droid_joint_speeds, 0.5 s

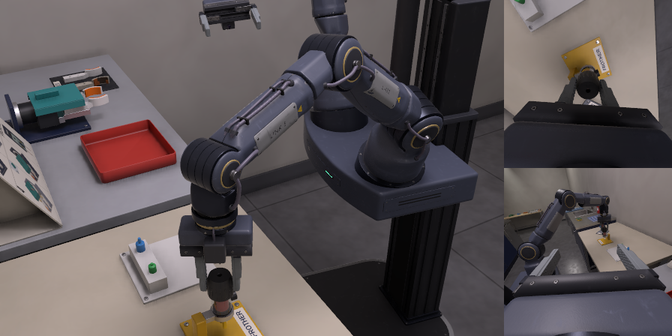R joints 14 0 1 114 62 84 66, 365 -114 346, 11 98 -14, 99 -12 -6, 110. L joints 8 47 -37 49 9 79 -142, 565 482 129, 0 1 -100, -95 32 0, 43. Torso joints 515. Camera 710 1176 791, -24 -81 -53, -95 30 -2

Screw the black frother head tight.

[0.00, 0.00, 0.00, 0.00, 0.00, 0.00, 0.00, 0.00, 0.00, 0.00, 0.00, 0.00, 0.00, 0.00, 0.00, 0.49, 0.000]
